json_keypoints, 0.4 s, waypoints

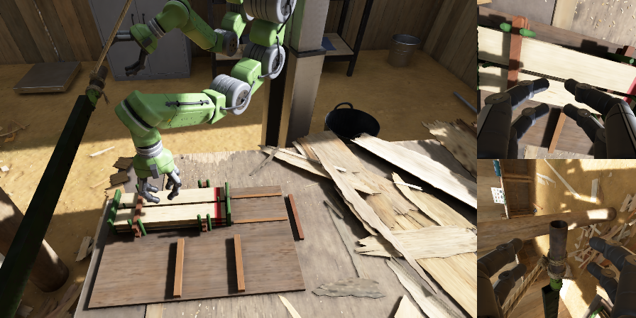R 518 -15 1008, 87 4 -50, -50 -2 -87, 81, tips 18 -49 147, 18 48 146, -18 49 146, -18 -49 147. L 459 457 839, 0 1 -100, -100 0 0, 18, tips 18 17 146, 18 -17 146, -18 -17 147, -18 17 147. Base. Camera 413 994 1438, -21 -69 -69, -95 30 0
{"right": {"points": [413.9, -19.2, 1068.1, 543.0, -14.0, 1052.2, 492.9, -16.0, 964.6], "thumb": [18.4, -48.6, 146.9], "index": [18.4, 48.3, 146.5], "middle": [-18.4, 48.8, 146.4], "ring": [-18.4, -48.5, 146.5]}, "left": {"points": [459.1, 455.7, 959.4, 439.9, 456.7, 839.5, 477.6, 456.5, 839.3], "thumb": [18.4, 16.7, 146.3], "index": [18.4, -17.0, 146.3], "middle": [-18.4, -17.0, 146.8], "ring": [-18.4, 17.1, 146.7]}, "base": [0.0, 0.0, 0.000]}

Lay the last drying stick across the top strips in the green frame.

{"right": {"points": [414.5, -19.1, 1068.2, 543.7, -13.9, 1052.5, 493.3, -15.9, 964.5], "thumb": [18.4, -48.8, 146.9], "index": [18.4, 48.7, 146.5], "ring": [-18.4, -48.6, 146.4]}, "left": {"points": [339.4, 492.7, 958.9, 320.0, 486.0, 839.3, 352.9, 502.5, 838.7], "thumb": [18.4, 16.1, 146.2], "index": [18.4, -17.1, 146.2], "middle": [-18.4, -16.9, 146.9], "ring": [-18.4, 17.0, 146.8]}, "base": [-0.1, -0.1, 0.000]}
